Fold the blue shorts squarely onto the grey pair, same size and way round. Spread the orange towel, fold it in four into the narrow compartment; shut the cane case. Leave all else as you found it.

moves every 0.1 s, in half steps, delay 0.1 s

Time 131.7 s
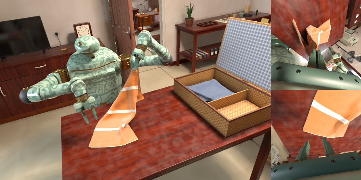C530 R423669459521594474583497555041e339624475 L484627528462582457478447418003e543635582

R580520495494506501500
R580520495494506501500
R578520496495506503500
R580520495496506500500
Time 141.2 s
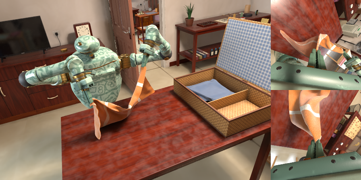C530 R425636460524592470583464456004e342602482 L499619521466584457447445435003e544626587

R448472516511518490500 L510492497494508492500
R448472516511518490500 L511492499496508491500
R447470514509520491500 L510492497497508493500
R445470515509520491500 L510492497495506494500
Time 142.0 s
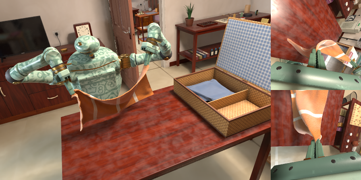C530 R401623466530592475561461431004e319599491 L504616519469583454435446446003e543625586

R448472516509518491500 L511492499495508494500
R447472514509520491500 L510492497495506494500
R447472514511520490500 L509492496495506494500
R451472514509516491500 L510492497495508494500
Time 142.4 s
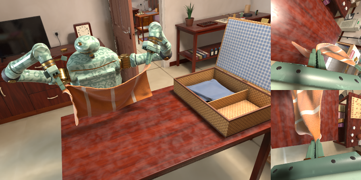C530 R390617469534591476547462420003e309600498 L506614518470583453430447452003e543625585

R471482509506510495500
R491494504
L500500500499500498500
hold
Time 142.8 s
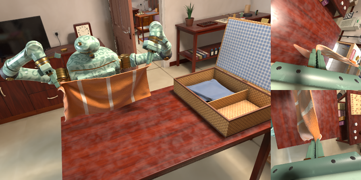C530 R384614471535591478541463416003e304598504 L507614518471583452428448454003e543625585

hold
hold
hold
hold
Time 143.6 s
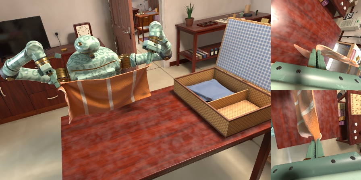C530 R384614471535591477541463416003e304598504 L507614518471583452428448454003e543625585

hold
hold
hold
hold
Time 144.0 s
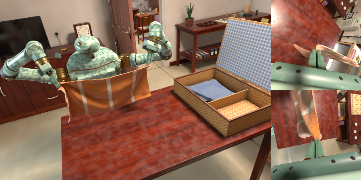C530 R384614471535591477541463416003e304598504 L507614518471583452428448454003e543625585

hold
hold
hold
hold
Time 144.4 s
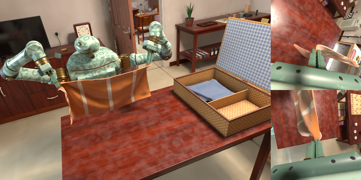C530 R384614471535591477541463416003e304598504 L507614518471583452428448454003e543625585

hold
hold
hold
hold
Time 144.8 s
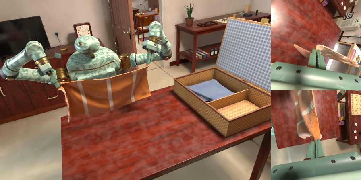C530 R384614471535591477541463416003e304598504 L507614518471583452428448454003e543625585

R492504515490492503500 L496504515496500497500
R484510532482484504500 L492510530493498495500
R482512540480480505500 L491512537492498493500
R482514537480478505500e475530508 L491512536492498493500
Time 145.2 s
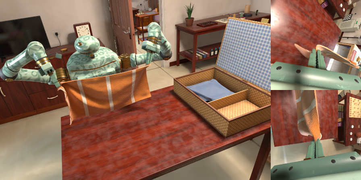C530 R382615475535589472548457424003e301600505 L506615522474582448427449455003e544627589

R483514535480478505500e479532503 L491514533492496493500
R483514535481480507500e480528505 L491512533492498493500
R483512539483480506500e482524509 L492512535492498493500
R482512537482478504500e480530510 L492512535492498493500
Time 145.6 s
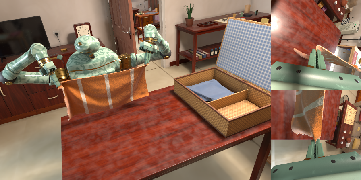C530 R379618483537586464561449440003e296607507 L504618529480579442425450457003e544629599

R483514535480478505500e480530510 L490512534492498493500
R484514532483480506500 L492514530494498492500
R494518514491488504500 L500518513
R503524492499494503500 L505524493503500501500
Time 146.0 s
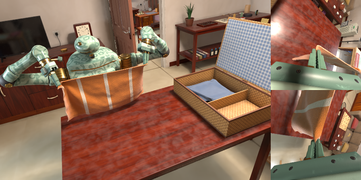C530 R375622490539582459571444457003e291613509 L502622536486577438423452458003e543630611

R508528480504498503500 L508528480505502502500
R507526481505498502500 L508526480503502501500
R506524484 L508526485503502501500
R506526484503500501500 L508526485503502501500
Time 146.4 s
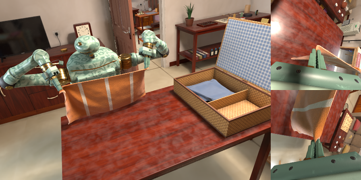C530 R377628486539584462573447456003e291615508 L504628532484578440423452458003e542631613

R507528481505500502500 L509526482504502500500
R508526480 L508528480504502500500
R508526476504500500500 L511528477504502503500
R509530473509504500500 L512528474505502502500
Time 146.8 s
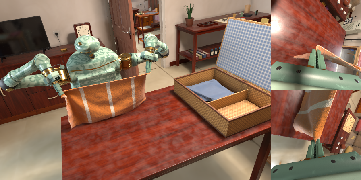C530 R379634482538585464573449455003e292617507 L506634528482580443423452458003e542632613

R512530470511506499500 L512530470505502502500
R513528467509506500500 L513530467505502502500
R511528468509506500500 L513528472505502502500
R511528468508506498500 L513528472504502500500
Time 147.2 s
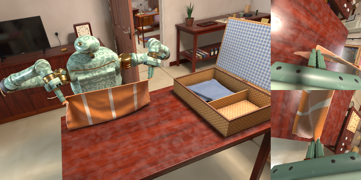C530 R382641475537588469571452448003e294619503 L508641521479582447423452457003e543634608

R511530468509506500500e510498489 L512530470504502500500
R511530468511508499500e514496487 L514530469505504502500
R512532465511510499500 L516534468505504502500
R513538463511510499500 L515538466505502502500
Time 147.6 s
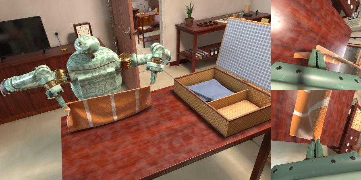C530 R384648468536590474568456442003e296619500 L511648514476584451423453457003e544638601

R512540461511510499500 L514538464504502500500
R513538463511510499500 L514538464506502499500
R515538462511512499500 L514538464507502501500
R514540460512512501500 L516538464505502502500
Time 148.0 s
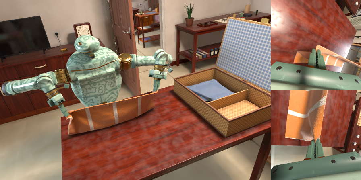C530 R387657460534592479564461434003e300621496 L514657506474586456423454456003e544642594

R514538460511512499500 L516540464505504502500
R513538463511510499500 L516538464505504502500
R513540463511510499500 L514538464504502500500
R513538463511512499500 L514538464504502500500
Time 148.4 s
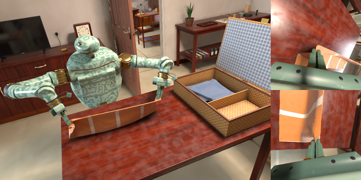C530 R391666452533593485559467426003e306623491 L518666497471587461423454456003e543647586

R514536464509512500500 L514536469504502500500
R511534468507510501500 L513532472504502500500
R509532469507510501500 L511532472504502500500
R509532469509510500500 L511532472504502500500
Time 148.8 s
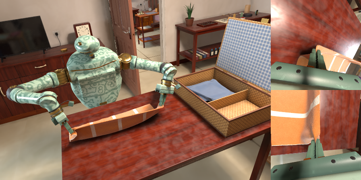C530 R393674444532594489553472420003e311625486 L521674490469588465422455456003e541651578

R512534470509510500500 L513532472503502501500
R510532471507510501500 L511532472503502501500
R510530471507510501500 L511532472504502500500
R510532471507510501500 L512530474504502500500
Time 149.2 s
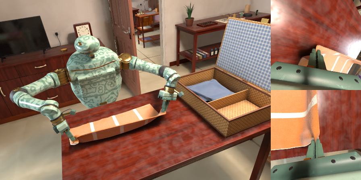C530 R396682438530595493547478415003e317627482 L523682483467589468422456456003e538654571

R510532471507510501500 L513530472504502500500
R510530471507510501500 L511530472503502501500
R508524476505508502500 L509526478503500501500
R507522481504506500500 L509522482502500499500
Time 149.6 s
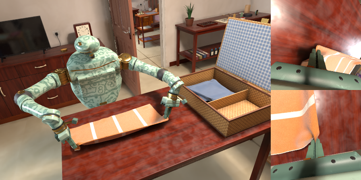C530 R398689431529596497542484410003e324630479 L525689477465589472422456456003e535657563

R506518484503504501500 L508518485
R506518484503504501500 L506518486502500499500
R507518483503504501500 L506520484
R505520482503506501500 L507520483502502499500
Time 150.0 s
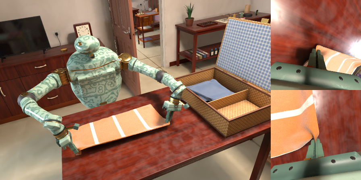C530 R400694427528596499539487409003e330633477 L527694473465590474422456455003e532658558

R505520482 L507520483
R506516484503504501500 L506518486502500499500
R505510491 L505510491
hold
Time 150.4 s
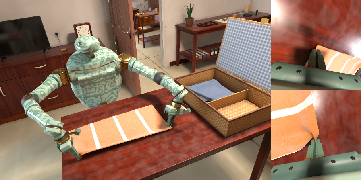C530 R401698424528596500537489408003e335635475 L528698469464590475422457455003e528658553

hold
hold
hold
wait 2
R498488501495500513500 L501498502502502495500
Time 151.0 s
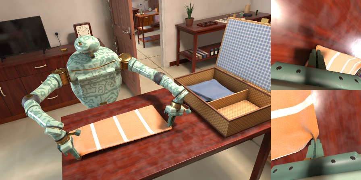C530 R401698424528596500536489408003e335636475 L528699469465590475422457455003e528658552

R498480501491500527500 L501498502502504490500
R498478501489502532500 L501498502503504488500
R499478503487502533500 L500498500503504488500
R498476501487500533500 L500498500503504488500
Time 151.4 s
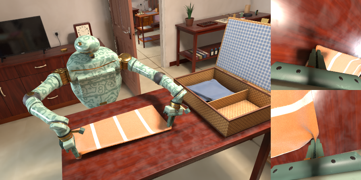C530 R401695423512599494538490408003e340631475 L529698469470592477418462456003e528658552

R500474500489500532500 L500498500503504488500
R500474500489500532500 L500498500504504489500
R498478501488500530500 L498498501504504489500
R501490502491500522500 L498498501502504490500
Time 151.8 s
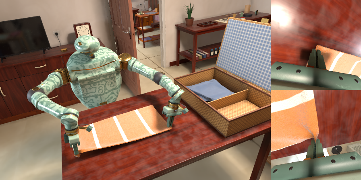C530 R401690423488598485541491409003e349624474 L529698469477595480414471458003e527657551

R504504505494500516500 L500500500502504490500
R504512505495500513500 L501502502503502492500
R504512505496500511500 L501502502503502492500
R505510506496500511500 L501500502503502492500
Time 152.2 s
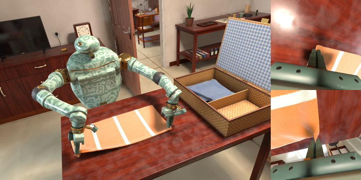C530 R402690424474594479542491410003e356623474 L529699469483597482411478460003e527656550

R505512506496500511500 L498500501503502492500
R504512505496500511500 L498500501503502492500
R504510505495500509512 L500500500501502493510
L501500502502502495507
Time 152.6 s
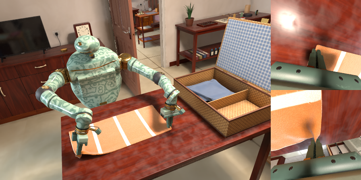C530 R404693425467591476543492410003e361624474 L529699469489598485410484460003e526656549

R501500502499500503518 L502502504503500496507
L501500502501500497500
R501500502500500500515 L503500501501500497510
L504500503501500497500
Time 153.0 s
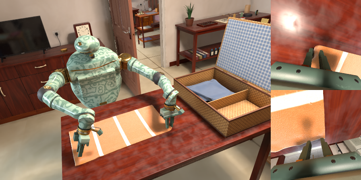C530 R404694425464590475543492410030e362624475 L529700469492599486409487461020e526656549

R498498501 L504500503501500497500
R498490501502500495500 L510500506
R498484501505500491505 L520498510500500500504
R496482502504500489500 L524498513
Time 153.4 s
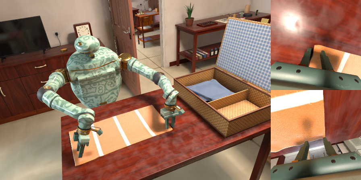C530 R404693425466591475543492410045e361624474 L531700470494599487409489461030e526656549

R496480502504500489500 L522496514
R488476508506498486500 L510480517500492500500e518486518
R481472516508498480497 L500462522501484502504
R477468518507498479500 L492452526501480502500
